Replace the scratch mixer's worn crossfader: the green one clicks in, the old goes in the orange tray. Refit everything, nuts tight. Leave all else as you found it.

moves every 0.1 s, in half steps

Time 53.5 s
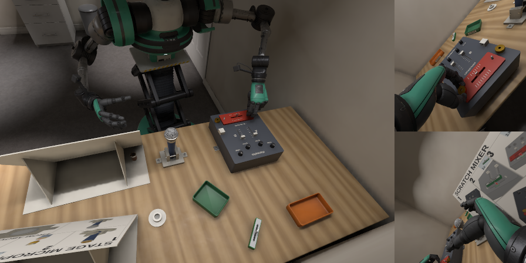C549 R446632388599484502502499400096t515488623i521606624m504606625r487607622l472604602e370641491 L574662426500600501490499600016t515468624i524438625m506437625r490458556l478458551e591597532

L500498498500412500500
L500498498498402500500e501508452
L500498500498394500500
L500498500500392502500
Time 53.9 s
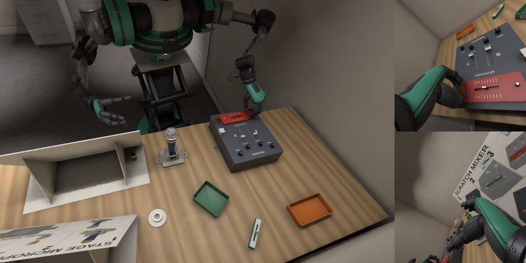C549 R446632388599484502502499400096t515488623i521606624m504606625r487607622l472604602e370641491 L574662426499600499426500568016t515469624i524438625m506436625r490458556l478458551e591599523

L500500500502400501500
L500500500502414500500t502488497i499506499m500506498r500499500e484512417
L498500500502434500500t501496499i500502499m500502499
L499500502502452500500t500501500i500499500m500499500r500501500
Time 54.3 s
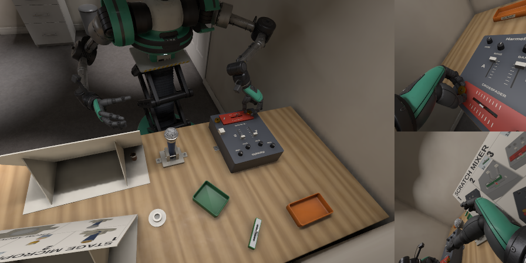C549 R446632388599484502502499400096t515488623i521606624m504606625r487607622l472604602e370641491 L574662426500600499401500517018t515469624i525437625m506436625r490457556l478458551e588602507

L499500502502474501500i500498500m500499500r500501500
Lt500502500i500498500m500498500
Lt500502500i500498500m500498500
Lt500506500i499495500m500495500r500500501l500501501
